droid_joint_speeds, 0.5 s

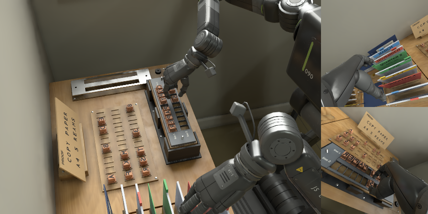R joints 73 71 -85 133 -141 76 -100, 404 -271 103, -1 0 -100, 98 -18 0, 14, tips 15 27 124, 16 69 126, 7 45 63, -10 42 56, -22 42 51. L joints 78 37 -40 97 52 -105 37, 551 229 324, -1 0 -100, -100 0 1, 96, tips 15 12 123, 21 -106 124, 4 -106 125, -13 -107 122, -28 -104 102. Torso joints 282. Base. Camera 777 508 1015, -25 -61 -75, -93 37 1

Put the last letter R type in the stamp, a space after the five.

[0.18, -0.55, 0.01, -0.37, 0.12, 0.22, 0.05, 0.85, 0.000, 0.000, 0.000, -0.002, -0.002, 0.000, 0.000, -0.002, 0.015, 0.000, -0.003, 0.014, 0.000, -0.003, 0.010, 0.00, 0.00, 0.00, 0.00, 0.00, 0.00, 0.00, 0.00, 0.000, 0.000, 0.000, 0.000, 0.000, 0.000, 0.000, 0.000, 0.000, 0.000, 0.000, 0.000, 0.000, 0.000, 0.000, -0.001, 0.000, 0.000, 0.000]
